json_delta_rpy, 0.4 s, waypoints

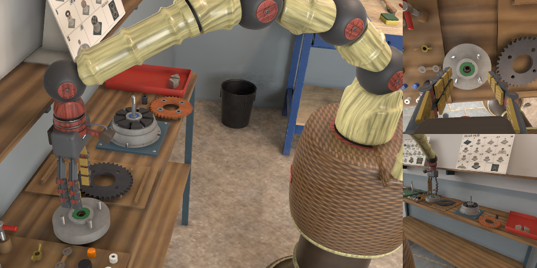R 713 397 114, 0 -2 -100, -4 -100 2, 72. Base. Camera 373 1166 800, 7 -84 -54, -99 -12 6

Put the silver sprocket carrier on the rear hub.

{"arm": {"position": {"x": 0.1, "y": 5.8, "z": 0.6}, "rotation": {"roll": 0.3, "pitch": -0.2, "yaw": 1.7}}}
